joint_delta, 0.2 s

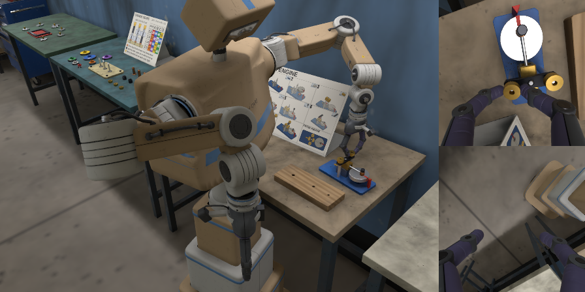R joints 139 55 -122 125 -83 26 29, 305 -359 1157, 0 0 -100, -57 82 0, 80, tips 0 -49 146, 0 48 147. L joints 102 64 -126 116 -65 -5 -159, 298 400 961, -1 -1 -100, -49 -87 1, 19, tips 0 18 146, 0 -18 146. Torso joints 624. Base. Camera 604 -813 1794, -50 67 -55, 82 57 -7

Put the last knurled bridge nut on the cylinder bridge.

R500500500500500500500501t500500500i500500500 L500501499504502493449485t500492498i500513496 B500500500
